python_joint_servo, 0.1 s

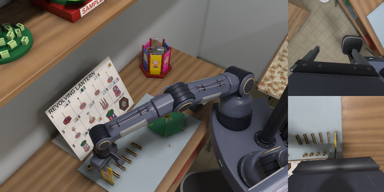R joints -27 82 -32 27 13 80 60, 653 22 143, 0 0 -100, 68 73 0, 3. L joints 13 4 -9 88 -18 82 -20, 373 429 374, 0 0 -100, 0 -100 0, 110. Torso joints 578. Base. Camera 603 616 1257, -11 -64 -76, -99 15 1
right.servo_j([-0.480, 1.439, -0.560, 0.477, 0.235, 1.389, 1.049])
right.gripper.move(0.003)
left.servo_j([0.224, 0.062, -0.154, 1.532, -0.319, 1.423, -0.350])
left.gripper.move(0.110)
torso.move(0.578)
base.move(0.000, 0.000, 0.000)

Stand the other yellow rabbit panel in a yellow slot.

right.servo_j([-0.484, 1.403, -0.560, 0.449, 0.228, 1.450, 1.049])
right.gripper.move(0.000)
